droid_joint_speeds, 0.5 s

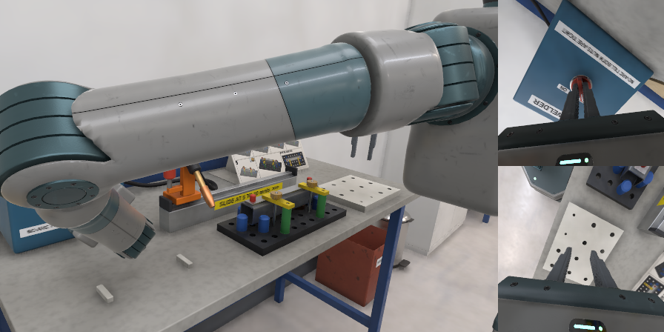R joints 81 74 -83 127 -93 90 125, 451 -396 158, 0 0 -100, 96 30 0, 44. L joints 69 66 -115 103 -53 -58 2, 709 451 129, 100 -1 0, 0 73 -68, 10. Torso joints 775. Base. Camera -98 726 444, 67 -69 -28, -71 -71 6

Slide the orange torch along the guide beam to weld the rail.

[0.00, 0.00, 0.00, 0.00, 0.00, 0.00, 0.00, 0.66, 0.15, -0.03, -0.21, 0.00, 0.03, -0.07, -1.25, 1.00, 0.002, 0.000, 0.000, 0.000]
